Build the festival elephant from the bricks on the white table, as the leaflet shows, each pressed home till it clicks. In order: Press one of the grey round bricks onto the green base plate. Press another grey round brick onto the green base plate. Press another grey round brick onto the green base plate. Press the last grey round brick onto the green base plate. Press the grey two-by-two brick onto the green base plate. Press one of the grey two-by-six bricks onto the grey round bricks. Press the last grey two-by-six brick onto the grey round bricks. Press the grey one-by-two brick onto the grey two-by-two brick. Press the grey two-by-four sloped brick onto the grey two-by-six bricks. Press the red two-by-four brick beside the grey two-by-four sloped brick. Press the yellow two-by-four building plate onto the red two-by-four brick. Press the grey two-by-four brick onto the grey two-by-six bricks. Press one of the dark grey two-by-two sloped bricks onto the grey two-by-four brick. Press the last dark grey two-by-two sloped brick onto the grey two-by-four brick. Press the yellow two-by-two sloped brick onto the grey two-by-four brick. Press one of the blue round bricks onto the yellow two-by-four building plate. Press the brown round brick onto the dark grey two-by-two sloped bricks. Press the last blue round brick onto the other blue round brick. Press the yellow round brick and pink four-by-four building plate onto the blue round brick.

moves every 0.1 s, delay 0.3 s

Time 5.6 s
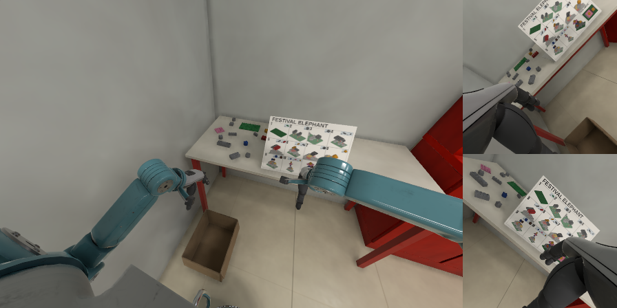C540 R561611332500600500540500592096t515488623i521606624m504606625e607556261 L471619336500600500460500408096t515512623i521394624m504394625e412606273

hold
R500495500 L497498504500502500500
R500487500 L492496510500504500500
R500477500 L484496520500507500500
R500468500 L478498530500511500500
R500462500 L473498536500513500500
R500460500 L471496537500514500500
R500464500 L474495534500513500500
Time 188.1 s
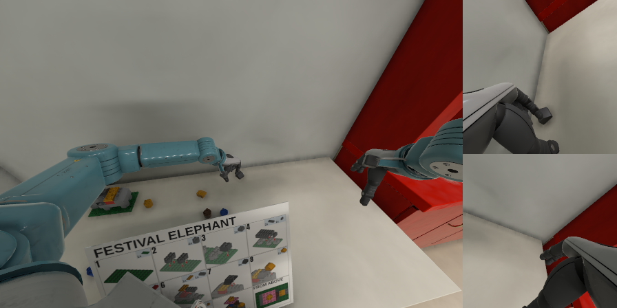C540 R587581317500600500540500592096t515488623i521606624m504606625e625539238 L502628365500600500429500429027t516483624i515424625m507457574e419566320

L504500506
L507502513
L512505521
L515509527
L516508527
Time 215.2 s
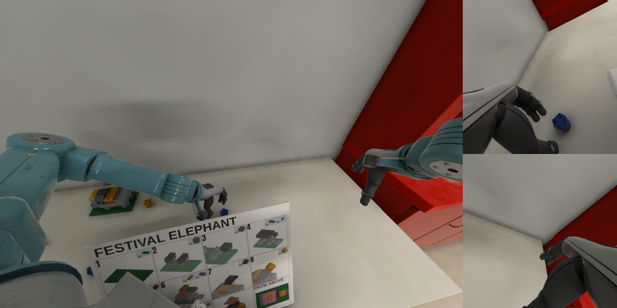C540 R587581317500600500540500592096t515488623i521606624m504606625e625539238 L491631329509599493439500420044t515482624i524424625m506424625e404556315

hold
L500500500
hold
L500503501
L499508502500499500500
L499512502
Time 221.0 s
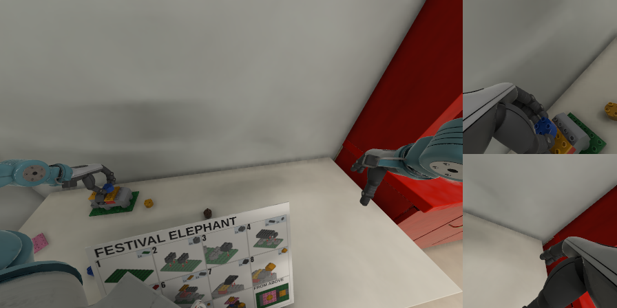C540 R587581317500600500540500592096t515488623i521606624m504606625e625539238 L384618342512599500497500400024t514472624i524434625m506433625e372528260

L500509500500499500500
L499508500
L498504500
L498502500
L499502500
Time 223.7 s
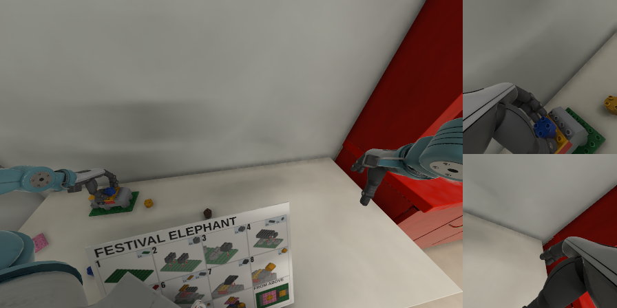C540 R587581317500600500540500592096t515488623i521606624m504606625e625539238 L383624342512599500499500400041t514480624i524426625m506424625e372530264

L500487500
L501485499t500502500i500498500m500500501
L509487499500502500500
L520492497500505501500
L533498496500508501500
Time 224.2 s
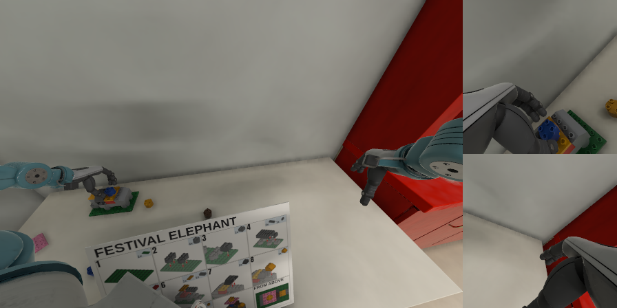C540 R587581317500600500540500592096t515488623i521606624m504606625e625539238 L383618342512599500499500400042t515481624i524425625m506424625e372528261

L544503494500511502500e500501505
L553507493500513502500
L557508493501514502500
L559509492501514502500
L559510492501514501500
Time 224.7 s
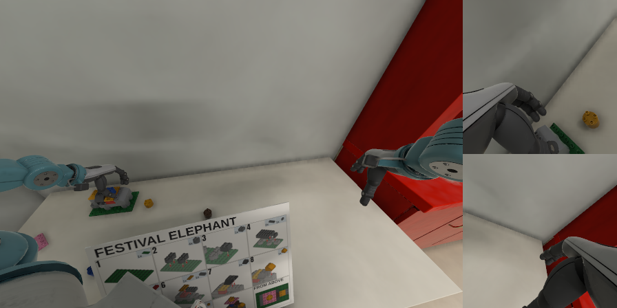C540 R587581317500600500540500592096t515488623i521606624m504606625e625539238 L402618339509600498482500402044t515483624i524424625m506424626e372527263

L558510492500514501500
L558509492500514501500
L558509492501514502500
L558510492501515502500
L558510492501515501500
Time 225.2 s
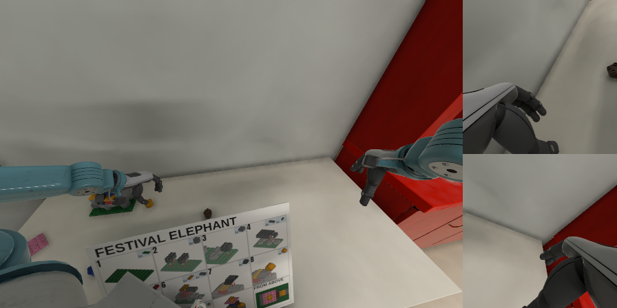C540 R587581317500600500540500592096t515488623i521606624m504606625e625539238 L434623335505600497457500410044t515483624i524424625m506424626e373538274

L557509492501514501500
L552509492501512501500
L546509493501511501500
L537509495501509501500e524514529
L529509496501507501500
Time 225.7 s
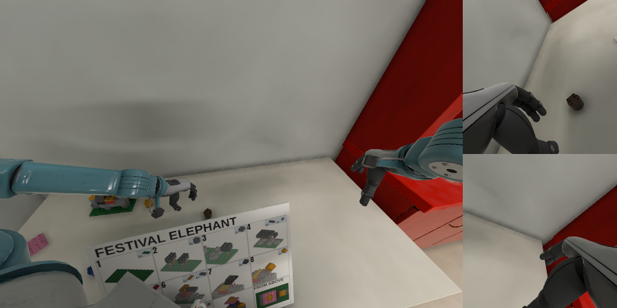C540 R587581317500600500540500592096t515488623i521606624m504606625e625539238 L464628331502600498435500424044t515483624i524424625m506424626e383549295

L520508498501505500500
L511508498501503500500
L504505499
hold
L500500500
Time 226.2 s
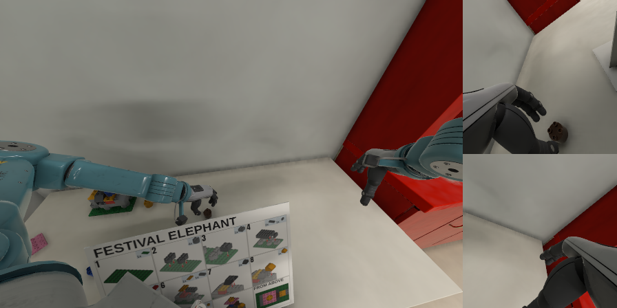C540 R587581317500600500540500592096t515488623i521606624m504606625e625538238 L478633329500600500427500432044t515483624i524424625m506424626e393555306

hold
L500501500
L500506501
L500511501
L499513500499500500500
L500513499
L500510500
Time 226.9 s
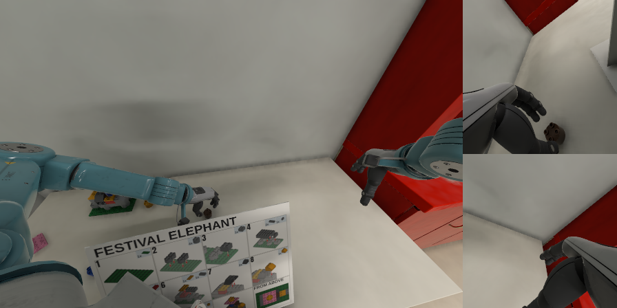C540 R587581317500600500540500592096t515488623i521606624m504606625e625539238 L478636329500600500427500432044t515483624i524424625m506424626e394556306

L500508500
hold
hold
hold
Lt500494500i500505500m500506499
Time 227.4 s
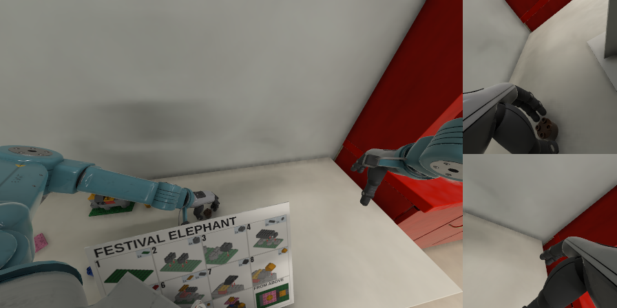C540 R587581317500600500540500592096t515488623i521606624m504606625e625539238 L478640329500600500427500432044t515483624i524424625m506424626e395559307

Lt500489500i500511500m500512499
Lt500489500i500512500m500512500
Lt500499500i500501500m501500500
Lt501489497i499503499m500503498
Lt502475492i498509497m500510495
Lt503469488i498515495m499515494
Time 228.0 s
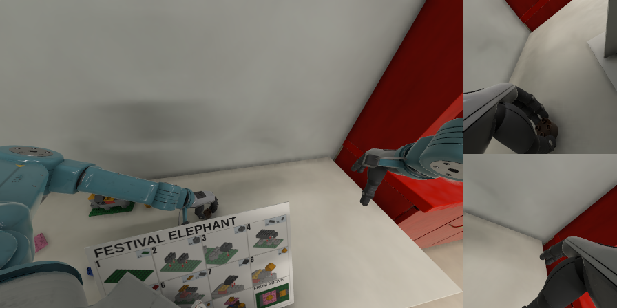C540 R587581317500600500540500592096t515488623i521606624m504606625e625539238 L478640329500600500427500432028t515475624i524433626m506433626e395559307

Lt502478493i498512496m499512496
Lt502481494i498512497
Lt502480494m500512496
hold
hold
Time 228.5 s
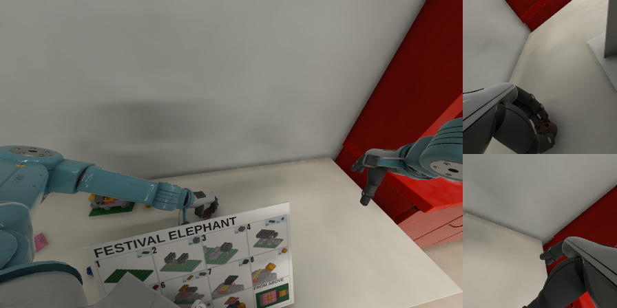C540 R587581317500600500540500592096t515488623i521606624m504606625e625539238 L478640329500600500427500432024t515472624i523433625m505433624e395559307

L499494503
L498487508500499500500
L495481517501498500500
L492478525501497500500
L490475533500496500500
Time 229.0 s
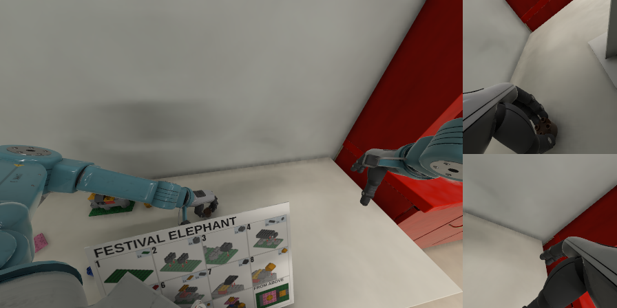C540 R587581317500600500540500592096t515488623i521606624m504606625e625539238 L478638330500600500427500432024t515472624i523434625m506433625e394557307

L489472538500495500500
L489469539500495500500
L489469537500496500500
L490471533500496500500e500485502
L492474528500496500500t501477493e502488503
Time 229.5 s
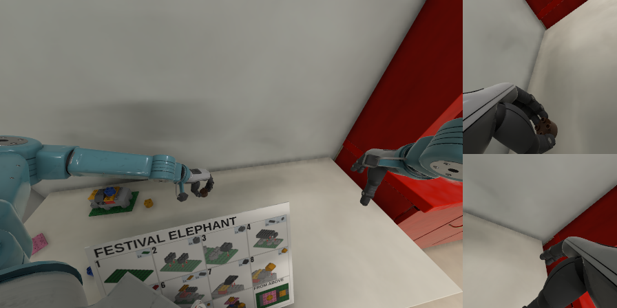C540 R587581317500600500540500592096t515488623i521606624m504606625e625539238 L472623348500600500432500426024t515473624i523434625m506433625e392550306

L494478523500497500500t501479493i499511497
L495484519500498500500
L496491514
L497496509501499500500
L498499505
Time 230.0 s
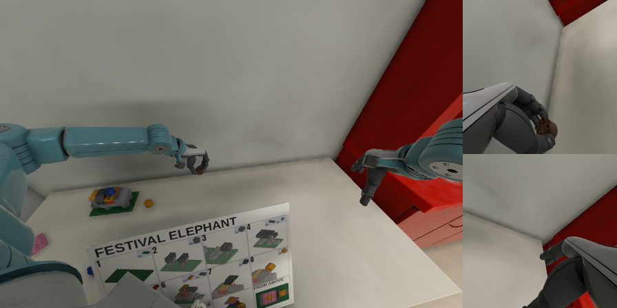C540 R587581317500600500540500592096t515488623i521606624m504606625e625539238 L468610363501600500437500422024t515472624i524434625m506433625e392545307

hold
L500500500
hold
B500500501
B500500507
B500500519
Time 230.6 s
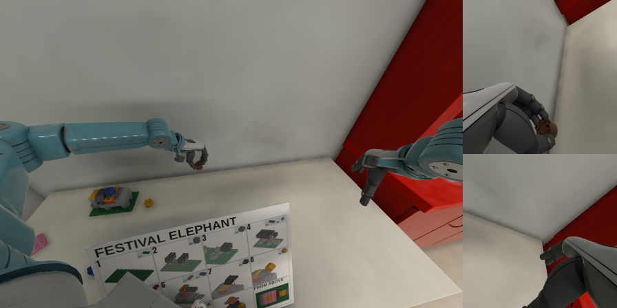C540 R587581317500600500540500592096t515488623i521606624m504606625e625539238 L468610365500600501437501422024t515472624i524434625m506433625e393545307

B500500533
B500500546
B500500556
L500500500499500500500 B500500564
B500500569
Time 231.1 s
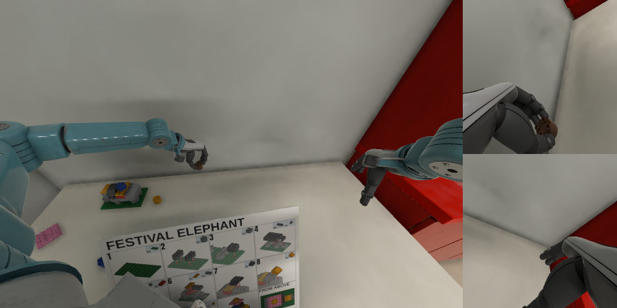C540 R587581317500600500540500592096t515488623i521606624m504606625e625539238 L467610365500600501438501422024t515472624i524434625m506433625e393545307

B500500572
B500500572
B500500569
B500500564
B500500556
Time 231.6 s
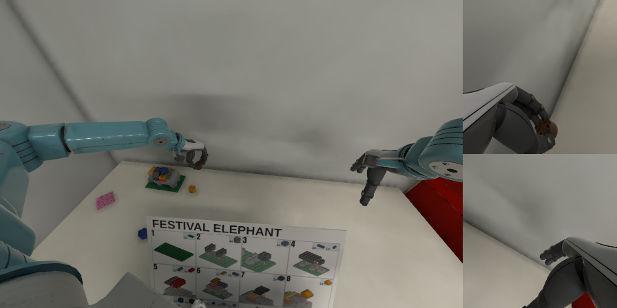C540 R587581317500600500540500592096t515488623i521606624m504606625e625539238 L468610365500600500438500422024t515472624i524434625m506433625e393545307

B500500545
B500500533
B500500521
hold
hold
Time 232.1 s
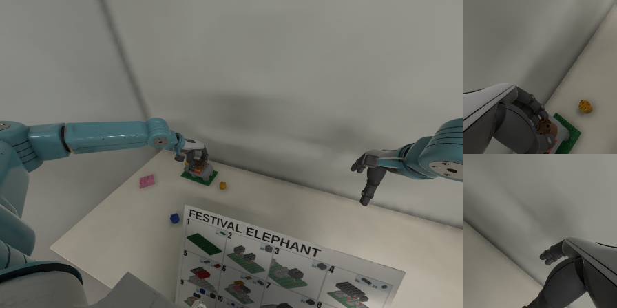C540 R587581317500600500540500592096t515488623i521606624m504606625e625539238 L468610365501600500437500422024t515472624i524434625m506433625e393545307

L500500501 B500500500
L499501508500499500500
L497502517
L495507528500498500500
L494511535500497501500
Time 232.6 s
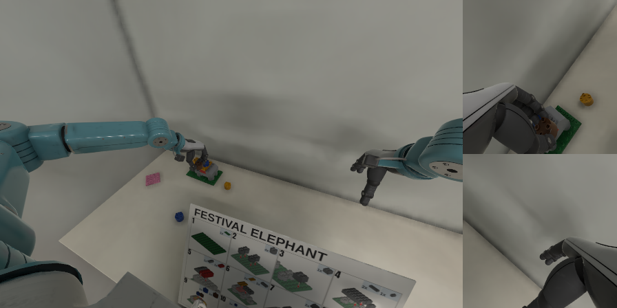C540 R587581317500600500540500592096t515488623i521606624m504606625e625539238 L467610366500600500438500422024t515472624i524434625m506433625e393545308

L494510535500497501500t502477493m500512496
L495506531501497500500t502474491i498513496m500513495
L496506521t503471489i498514496m499515494
L498507512t502472490
L499505505t502476491i498512496m500513495
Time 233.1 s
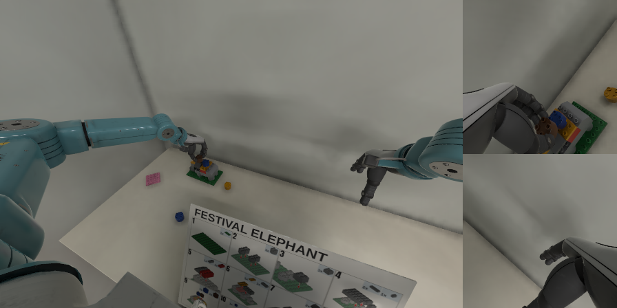C540 R587581317500600500540500592096t515488623i521606624m504606625e625539238 L464614384500600500442500419024t515472624i524434625m506433625e401547314

L500501502t501480494i499509497m500510496
Lm500510496
Lt501481494
L500500500500499500500
L500502499500498500500t502481494i498508498
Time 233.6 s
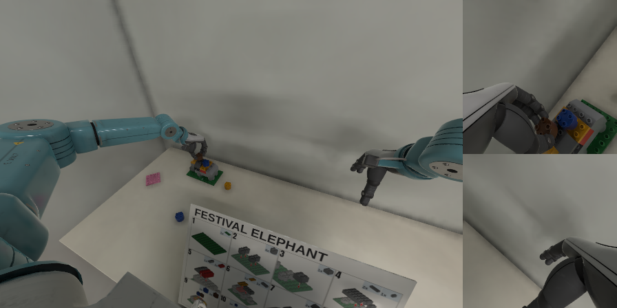C540 R587581317500600500540500592096t515488623i521606624m504606625e625539238 L464616386500600500442500418024t515472624i524434625m506433625e403548315

L500504498500497500500
L499506499t502479493i498509497m500511496
L499507500500499500500
L501506500
L502503499
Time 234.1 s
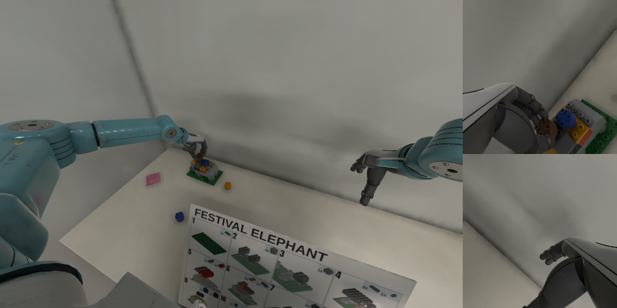C540 R587581317500600500540500592096t515488623i521606624m504606625e625539238 L464617386500600500445500417024t515472624i524434625m506433625e403548315

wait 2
L500501500
L500502500
L500505500
L500507500t503477492i499511497m500512495
L500509500t503473491i498512497m500514495
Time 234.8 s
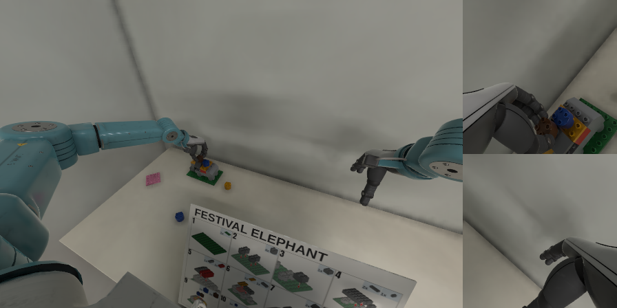C540 R587581317500600500540500592096t515488623i521606624m504606625e625539238 L464619386500600500445500417024t514472624i524434625m506433625e403549315

L500511500t504470489i498514496m499515494
Lt504469488
hold
Lm500515494
hold
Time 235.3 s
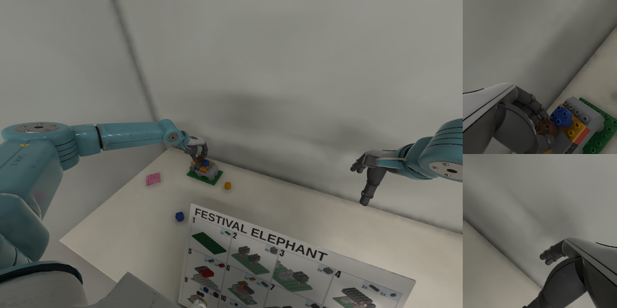C540 R587581317500600500540500592096t515488623i521606624m504606625e625539238 L465620386500600501445501416023t514473624i524435625m506434624e404550316

Lt503476492i498510497m500511496
L500505499t501492498i499503499m500504499
L500503500t500501500i500499500m499500500
L500501500t500501500i500499500m500499500
L500500499t500501500i500498500m500498500
Lt500501500i500498500m500498500
L500500500t500506500i500494500m500494500
Lt501506500i500493500m501492500
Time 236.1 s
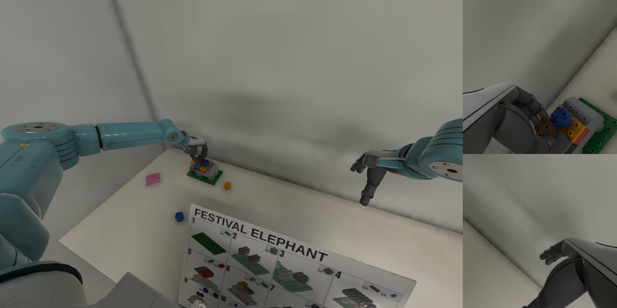C540 R587581317500600500540500592096t515488623i521606624m504606625e625539238 L464620386500600500445500416028t514475624i524433625m505432625e403550316

Li500495500m501495500
L500499500
L500496500
L500492500e499493500
L500488500m500501501
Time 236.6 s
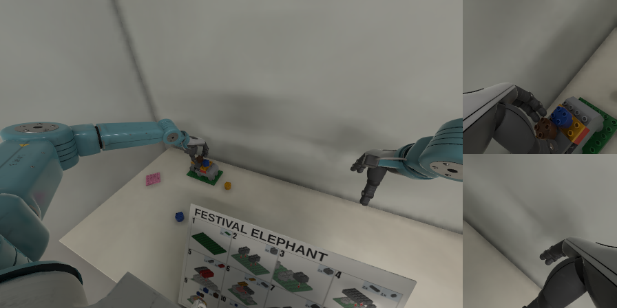C540 R587581317500600500540500592096t515488623i521606624m504606625e625539238 L465620386500600500445500416041t515481624i524426625m506425625e403550316

L499485499t500502501i500498501m500499501
L498487492499505500500
L497490483499511500500i500499500
L494494472500518500500
L493498463500524500500
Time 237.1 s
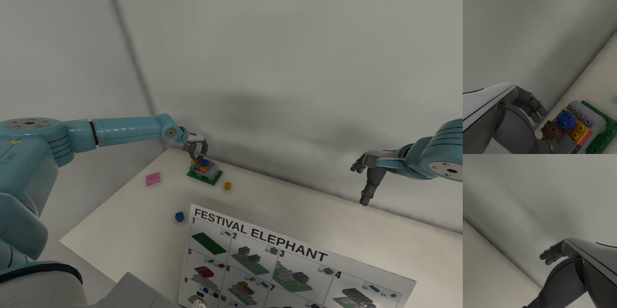C540 R587581317500600500540500592096t515488623i521606624m504606625e625539238 L464614384500600500443500418044t515483625i524424626m506424626e401547314

L492501455500528500500
L491503451499531500500
L490507448499532500500
L489511447499532500500
L488517447499531500500
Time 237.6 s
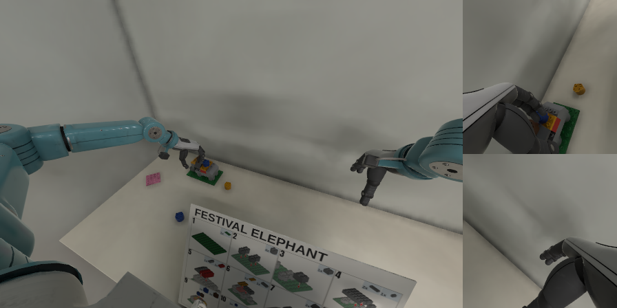C540 R587581317500600500540500592096t515488623i521606624m504606625e625539238 L460613364499600500413500451044t515483625i524424625m506424626e390546304

L489523449499529499500
L489526455499525499500
L490527462499520500500
L492525471499515501500
L494521478499511500500
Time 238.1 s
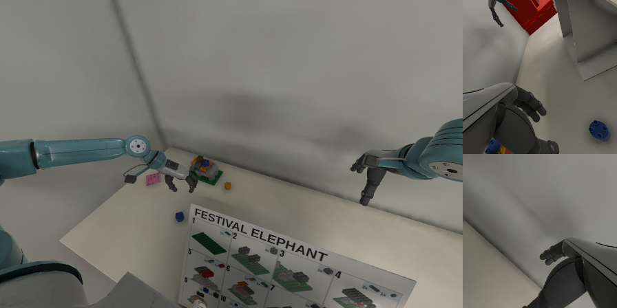C540 R587581317500600500540500592096t515488623i521606624m504606625e625539238 L454622337500600501400500503044t515483625i524424625m506424626e383547295

L496516485499507500500
L498512492500504500500
L499506497500502500500
L500502499
hold
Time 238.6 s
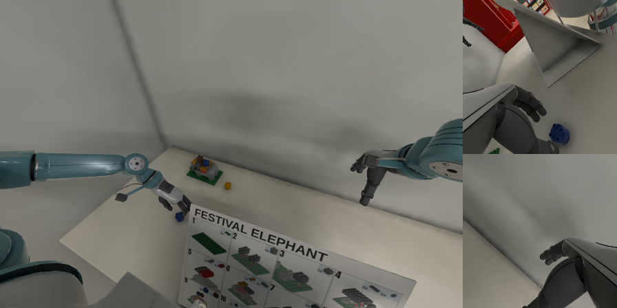C540 R587581317500600500540500592096t515488623i521606624m504606625e625539238 L451633326500600500402500522044t515483625i524424625m506424626e383548295

L500500500
L500501500
L499506500500501500500
L499511500
L499513500
L500513500
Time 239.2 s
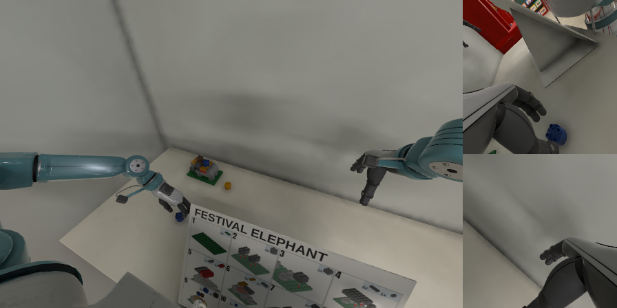C540 R587581317500600500540500592096t515488623i521606624m504606625e625539238 L451634326500600500403500523044t515483625i524424625m506424626e383549295

L500511500
L500508500e503501504
L500505500e502499503
L500501500501500500500
L500500500
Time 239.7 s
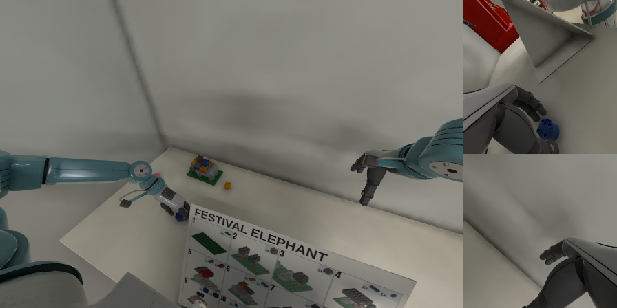C540 R587581317500600500540500592096t515488623i521606624m504606625e625539238 L451641326500600499403500523044t515483625i524424625m506424626e385551297

Lt500496499i500502500m500503499
Lt500490499i500508500m500509499
Lt500487500i500512500m500512500
Lt500496500i500505500m500504500
Lt501493498i499503499m500502499
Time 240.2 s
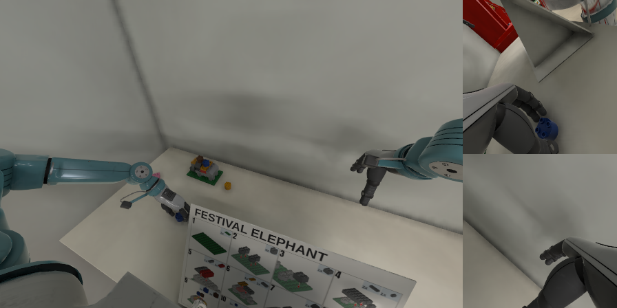C540 R587581317500600500540500592096t515488623i521606624m504606625e625539238 L451641326500600500403500523037t515479624i524427625m506427625e385551298

Lt502480493i498508497m500508496
Lt504469488i498514495m500514494
Lt503470488i498515495m499515494
Lt503470489i498517495m499516494
hold
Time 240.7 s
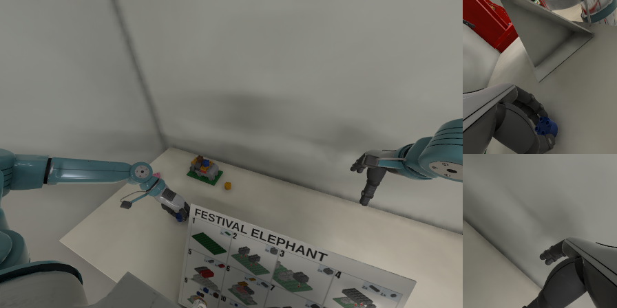C540 R587581317500600500540500592096t515488623i521606624m504606625e625539238 L451641326500600500403500523024t515471623i524432625m506433625e385551298

Lt503470488
hold
hold
L502494505500498500500t503471488i498515495m500514494
L505488512500495500500
L508484522500491500500t503472489
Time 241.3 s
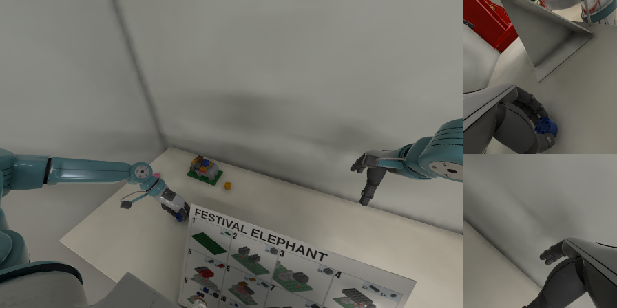C540 R587581317500600500540500592096t515488623i521606624m504606625e625539238 L451641326500600500403500523023t515471624i524433625m506433625e385551298

L512483531499487500500
L515481540500483500500
L517478545500480500500
L518477548500479500500e514496517
L518477548500479500500e517495519
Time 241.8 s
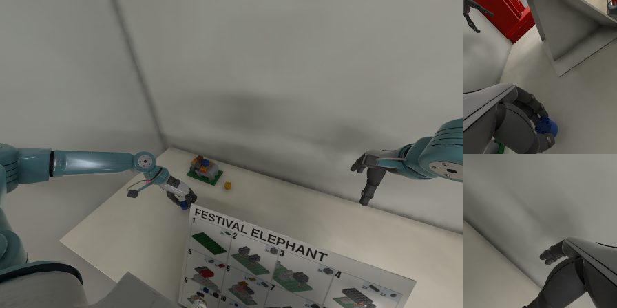C540 R587581317500600500540500592096t515488623i521606624m504606625e625539238 L456633339500600500400500504023t515471624i524433625m506433625e387550301

L518476549501479500500e518494519
L518476547501479500500t502473490i498514496m500514495
L516479542501481500500
L514482537500484500500
L511486531500486500500m499514494
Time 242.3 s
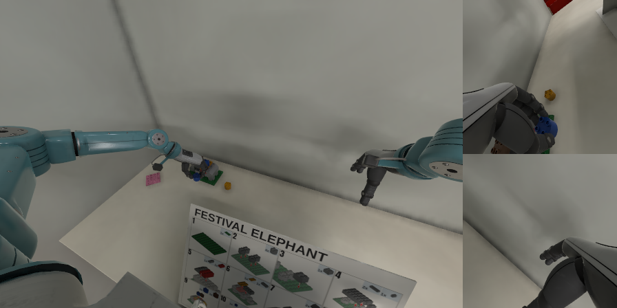C540 R587581317500600500540500592096t515488623i521606624m504606625e625539238 L466620365500600499406500465023t515471624i524433625m506433625e397547311

L509489525501489500500t503474490
L506495518501492500500
L504499512501495500500
L502501505
hold
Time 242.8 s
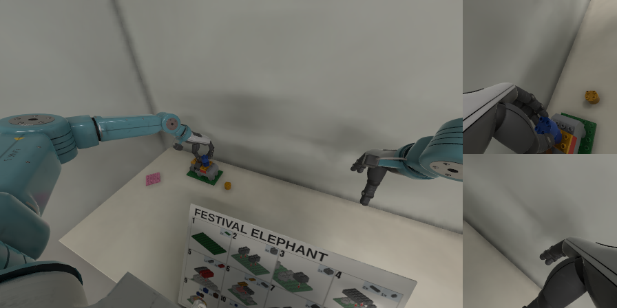C540 R587581317500600500540500592096t515488623i521606624m504606625e625539238 L472613381500600499417500444023t515471623i525433625m506433625e405546317

hold
L500500500
hold
L499502500500499500500
L498504499
L498506499500499500500
L499506500
